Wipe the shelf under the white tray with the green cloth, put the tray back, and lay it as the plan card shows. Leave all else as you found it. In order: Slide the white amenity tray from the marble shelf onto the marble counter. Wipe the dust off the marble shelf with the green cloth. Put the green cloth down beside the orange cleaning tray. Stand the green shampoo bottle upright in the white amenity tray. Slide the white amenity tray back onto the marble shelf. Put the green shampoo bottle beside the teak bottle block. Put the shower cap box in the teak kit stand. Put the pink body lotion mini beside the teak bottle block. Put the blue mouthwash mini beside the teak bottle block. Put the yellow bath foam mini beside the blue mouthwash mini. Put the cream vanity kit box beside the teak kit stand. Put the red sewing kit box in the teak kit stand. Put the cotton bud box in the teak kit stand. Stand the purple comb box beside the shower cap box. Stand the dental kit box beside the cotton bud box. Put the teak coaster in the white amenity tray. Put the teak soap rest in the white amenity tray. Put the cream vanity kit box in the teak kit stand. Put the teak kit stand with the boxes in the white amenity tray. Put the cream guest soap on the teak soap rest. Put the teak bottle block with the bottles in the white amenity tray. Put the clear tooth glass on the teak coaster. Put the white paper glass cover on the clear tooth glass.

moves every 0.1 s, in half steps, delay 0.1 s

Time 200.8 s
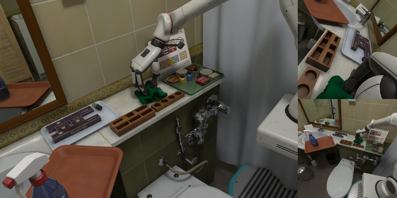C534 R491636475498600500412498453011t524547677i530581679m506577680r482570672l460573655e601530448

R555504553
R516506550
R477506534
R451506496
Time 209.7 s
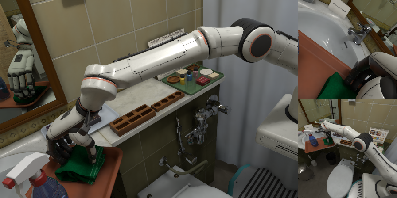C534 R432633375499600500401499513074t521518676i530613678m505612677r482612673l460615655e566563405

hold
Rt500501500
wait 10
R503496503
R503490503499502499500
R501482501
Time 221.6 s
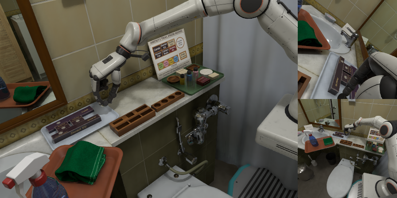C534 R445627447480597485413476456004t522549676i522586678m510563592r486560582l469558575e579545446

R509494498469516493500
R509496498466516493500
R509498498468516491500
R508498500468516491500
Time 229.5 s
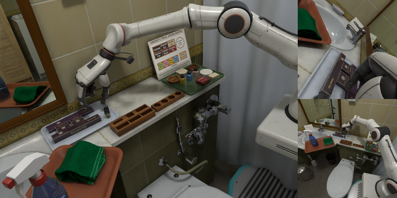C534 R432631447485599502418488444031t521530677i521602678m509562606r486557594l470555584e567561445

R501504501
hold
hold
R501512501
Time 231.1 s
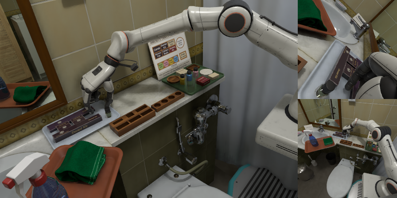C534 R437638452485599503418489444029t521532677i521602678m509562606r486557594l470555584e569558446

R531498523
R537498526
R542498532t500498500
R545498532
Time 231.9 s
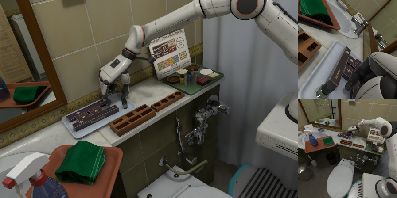C534 R454638465484599503418488444031t521530676i521602678m509562606r486557594l470555584e580546450

R548500535
R546498534
R548498535
R548500535
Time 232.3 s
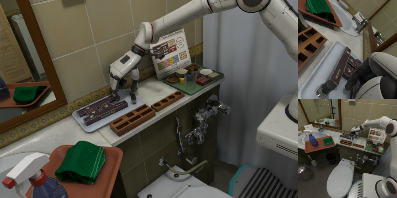C534 R463638472484599503418488444030t521531676i521602678m509562606r486557594l470555584e585542452

R548500535
R546500534
R548500535
R548500535
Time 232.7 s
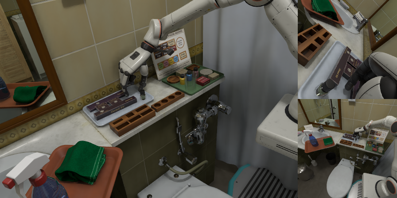C534 R474639481484599503418489444029t521532676i521602678m509562606r486557594l470555584e591539454

R548498535
R546498534
R542498532t500497501
R538500528
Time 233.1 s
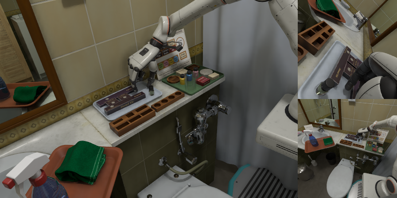C534 R482638487484599503418488444030t521531676i521602678m509562606r486557594l470555584e595536456

R534500526
R529500520t500497500
R523500517
R516498512t500496500
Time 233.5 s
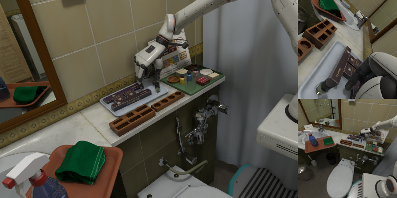C534 R488639493484599503418489444030t521531677i521602678m509562606r486557594l470555584e598535457

R511498506
R507498502
hold
hold
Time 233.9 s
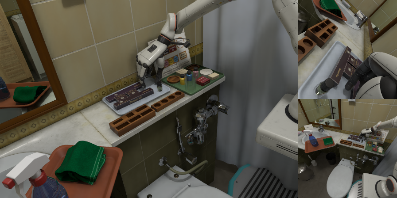C534 R489638493485599503418489444032t521529677i521602678m509562606r486557594l470555584e599535458

Rt501499501
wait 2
R499484499t500506500i500495500
R497468494t500507499
R503452489499504499500t500507499i500495500
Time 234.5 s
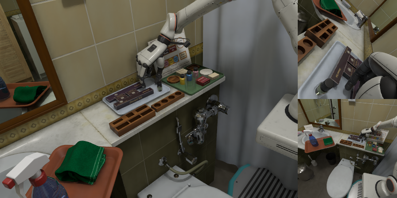C534 R489637493485599503418489444027t522532677i522599678m509562606r486557594l470555584e599535457

R512446481497510494500t500503499
R527444470496514490500t500505499i500495499m500500498r500501498l501500499
R540454464495516486500t500499500i500499500m499500500r500501500l501500500
R543470467497518484500t500503500i500495499m499500499r500500499l500500499
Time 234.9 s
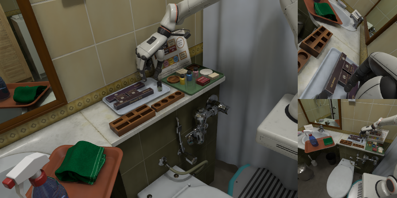C534 R493626488490600502413493451018t522539676i522594678m509562604r486557593l470555584e606529450

R538486474495516486500t500499501i500500501m500500501r499500501l500500501
R525506483496510490500t500502500i500498500r499500500
R513520491t499499500i499501500m500500501r500500501
R504516496500502497500
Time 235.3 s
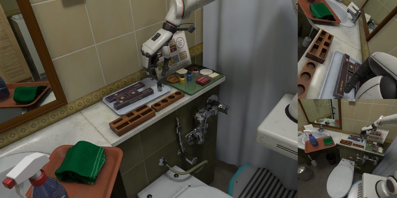C534 R500625483499600500408499460018t522539676i522594678m509562605r486557593l470555585e610526447

hold
R503498500
hold
R503500500
R504512499500498500500
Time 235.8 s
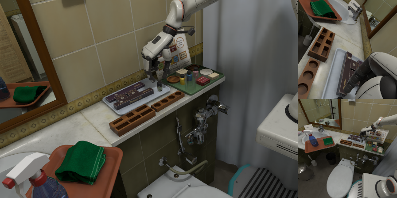C534 R500626483500600500408500461019t521538676i521594678m509562605r486557594l470555585e609526447

R504526499
R504532499
R503526500
hold
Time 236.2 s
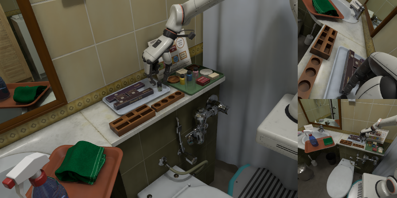C534 R500633482500600500408500460019t521538676i521594678m509562605r486557594l470555585e608527448

R503500500
hold
hold
hold
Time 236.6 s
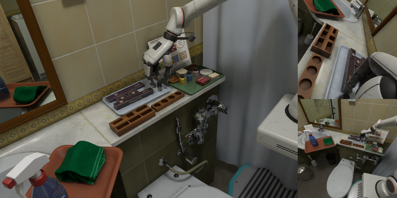C534 R500633482500600500408500460019t521538676i521594678m509562605r486557594l470555585e608527448

hold
R501498499
hold
R501498499
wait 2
Rt500504500i500496500
hold
Rt500504500i500495500
Rt500504500i500495500
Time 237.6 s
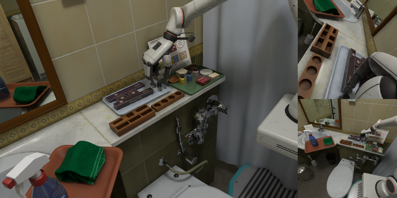C534 R500633482500600500408500460014t521542676i522591678m509562605r486557594l470555585e607527448

Ri500495500
Rt500503500i500495500
Rt500503500i501495500
Rt500504500i501495500
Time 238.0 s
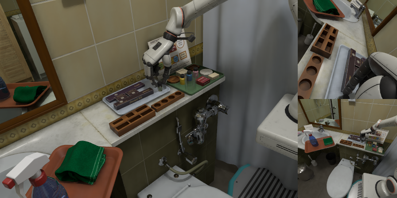C534 R500633482500600500408500460007t521545677i522585678m509562605r486557594l470555585e607527448

Rt500502499i500497499
Rt501506498i501494497m500500497r500501497l500501498
Rt501510497i501490496m500499495r500500496l501500496
Rt501511497m500500495r500500496l501501496
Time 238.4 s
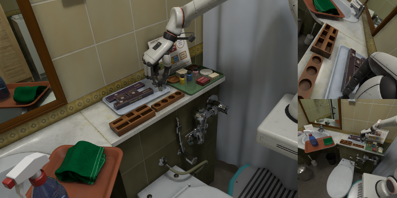C534 R500633482500600500408500460006t521546676i522583677m509562603r486557591l470556583e607527448

Rm500500495r500500496l501501496
Rm500500496r500500496l501501496
R503488500m500500496r500500496
R503470500m500500496r499501496l500501497
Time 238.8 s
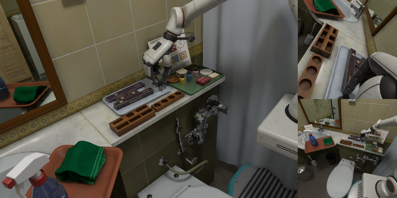C534 R500632482500600500408500460005t521546676i522583678m509562597r486557586l470557578e608527448

R501454489m500500496r499501496l500501497
R499446469500498500500m500500496r500501496l500501497
R496452445500496500500m500500496r500501497l500501497
R491462422500494500500
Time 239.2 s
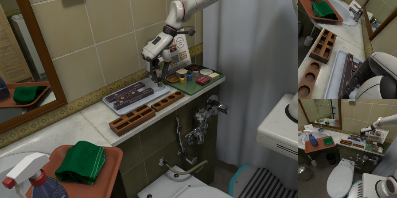C534 R500622476500600500409500459005t521546676i522583678m509562592r486558582l469558574e612525443

R489478407500494500500m500501497r499502498
R491492403500494500500
R493506412499494501500
R494520427497494500500m500501499r500502499l500501499
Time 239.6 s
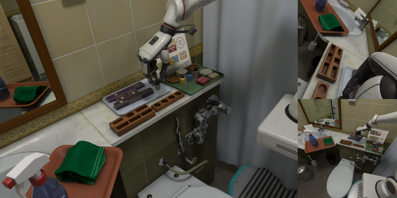C534 R498620458500600501411500455006t521546676i522583678m509563589r486560580l469559573e615523437

R496530450
R500536476499498501500
R502526493
R503510500
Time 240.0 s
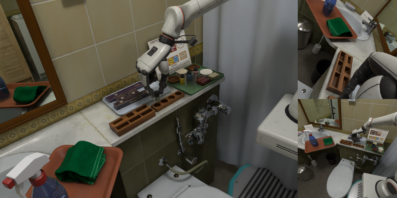C534 R497627449500600500412500453006t521546676i522583678m509564589r486561579l469560572e613523436

hold
hold
hold
R501500501
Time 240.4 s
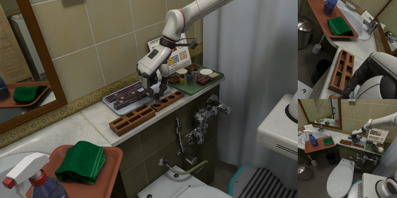C534 R497628449500600500412500453006t521546676i522583678m509564589r486561579l469560572e613523436

R500504500
R499506499
R501506499
R503508500501500499500
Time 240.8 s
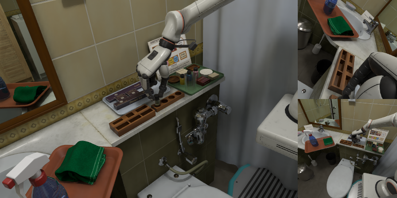C534 R496629449500600500412500453006t521546676i522583678m509564589r486561579l469560572e612523436

R501508501
R501508501
R503508500
R503508500
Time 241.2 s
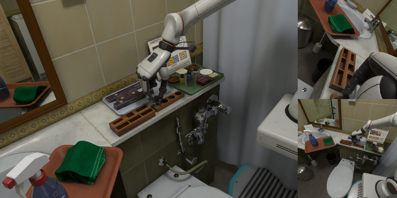C534 R496632449500600501412501453006t521546676i522583678m509564589r486561579l469560572e611524437

R503508500
R503506500
hold
hold
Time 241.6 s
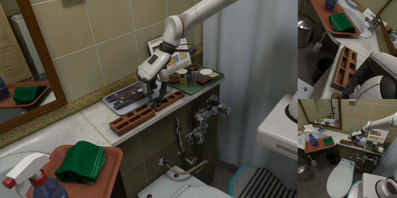C534 R496633449500600501412501453007t521546676i522584678m509564589r486561579l469560572e610524437

Rt501508498i501493498
Rt500503499i500498499
Rt500499500i500501500
Rt500499500i500501500
Rt500498500i500502500
Rt500498500
Rt500496500i499503500
Rt500497500i499504500m500499502r500499501l500499501
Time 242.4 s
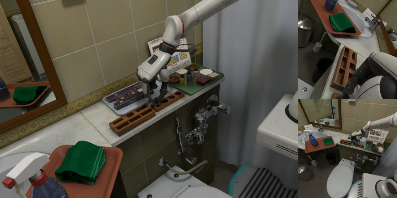C534 R496633449500600501412501453012t521543676i522587678m509564589r486561579l469560572e610524437

R503498500t500499500i499504500m500498507r500498506l501498505
Ri499503500m500499505r500498505l502496506
R503496500i500502500m499499510r500498508l501499506
R503484500t500499500m499500507r500500505l500499503
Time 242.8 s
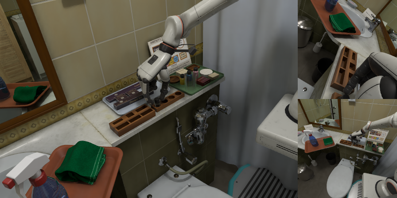C534 R496633449500600501412501453014t521541676i521592678m509562596r486559586l470556578e610524437

R503472500m500501506r500501505l500500502
R503460500m500500503r500500503l500500502
R503458500m500500503r500500503l501500502
R501470501m500500503r500499502l501500502
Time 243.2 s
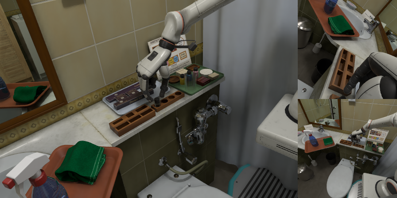C534 R496627449500600501412500453015t521541676i522592678m509562602r486559591l469557581e613523436

Rm500500503r500499502l500500502
Rl500500502
Rr500499501
R503496500t500496500i499504500l501499501
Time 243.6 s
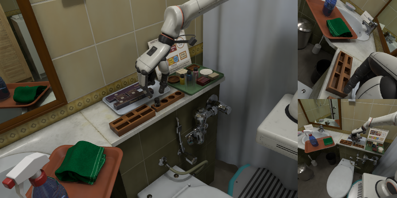C534 R496625449500600501412501453015t521541676i522592678m509562605r486558593l469556583e613523436

R496486504t500490500i499510500l501499501
R484474512501498501500t501487500i500513500
R465474521504496504500
R450482528507494505500
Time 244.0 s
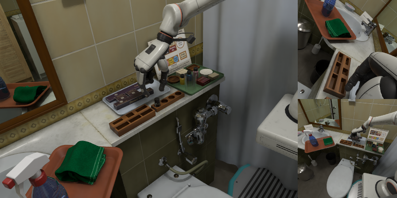C534 R493621450499600501412500452032t521529676i522604678m509562605r486557594l470555584e611524437

R437492538508494506500
R427498544510492508500
R423506545510492508500
R421512547510492508500
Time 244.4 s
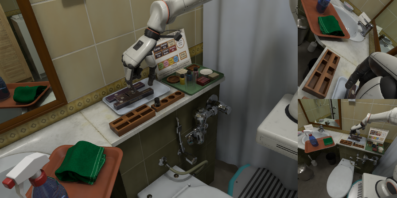C534 R476620460495600508416500446036t522527676i522606678m509562605r486557594l470555584e598530442

R424518547511494509500
R428522543509494510500
R440526535508494509500
R455532527507494507500
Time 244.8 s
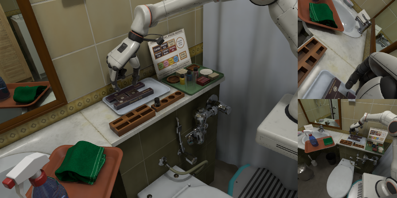C534 R459626469491599514419500442036t522527676i522606678m509562605r486557594l470555584e585541448

R472532517505498506500
R488530508504500504500
R499516501
R501504501501500504500
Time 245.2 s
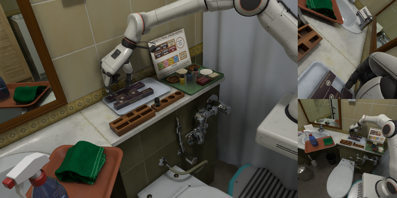C534 R455632472489598516419501441036t522527676i522606678m509562605r486557594l470555584e581545449

hold
hold
R500504492
R497510481
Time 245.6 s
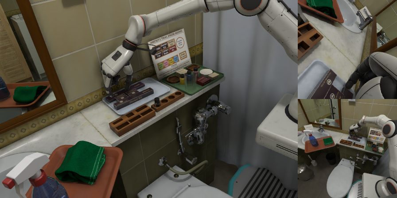C534 R455633471487598516419499441036t522527676i522606678m509562605r486557594l470555584e581545449

R494512476501498501500
R495512480
R502510490
R510506502500500500500
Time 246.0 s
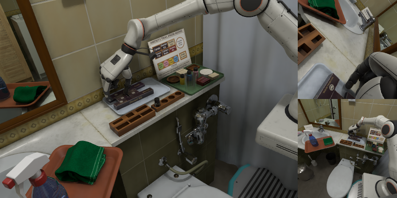C534 R454635467487598517420500440036t522527676i522606678m509562605r486557594l470555584e580545447

R514500509
R515498511
R514498509
R515498508
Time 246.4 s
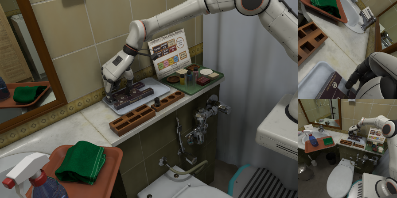C534 R456636469487598517420500440036t522527676i522606678m509562605r486557594l470555584e582544448

R515498508
R514496509
R507496505
R500496497
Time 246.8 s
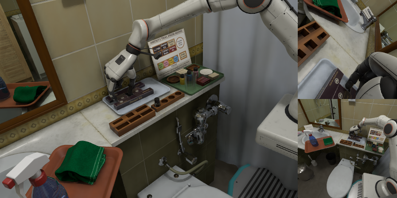C534 R458636471487598517420499440036t522527676i522606678m509562605r486557594l470555584e583543448

R499496496
hold
hold
hold
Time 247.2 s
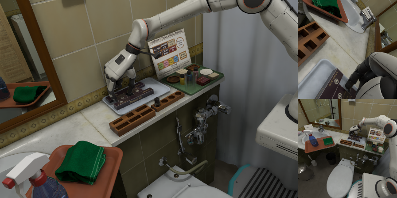C534 R458636470487598517420500440036t522527676i522606678m509562605r486557594l470555584e583543448

R493502507500498500500
R484506512
R488514508
R499516501500500500500
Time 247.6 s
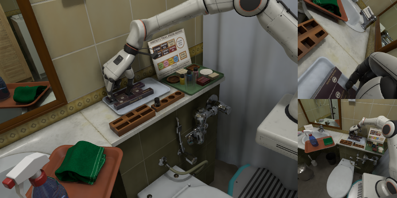C534 R455638472487598517420500440036t522527676i522606678m509562605r486557594l470555584e580546449

R503510500
hold
hold
Rt500503500i500498500
Rt500505500i500496500
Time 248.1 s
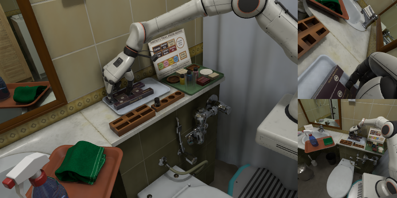C534 R455639472487598517420500440035t522527676i522606678m509562605r486557594l470555584e580546450

R503498500
Rt500503500i500496500
Rt500503500i500496500
hold
Rt500501500i500499500
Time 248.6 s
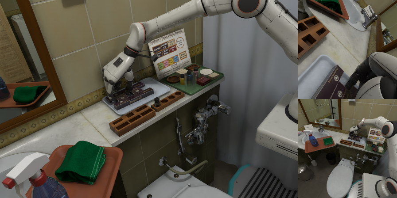C534 R455639472487598517420500440028t522532676i522601678m509562605r486557594l470555584e580546450

Rt500504499i500495499m500500498r500500498l500500498
Rt501509498i501491498m500499495r500500496l501500496
Ri501490498r500500496l501501496
Rt500510498i501490498m500500495r500500496l501501496
Rt500509499m500500495r500500496l501501496
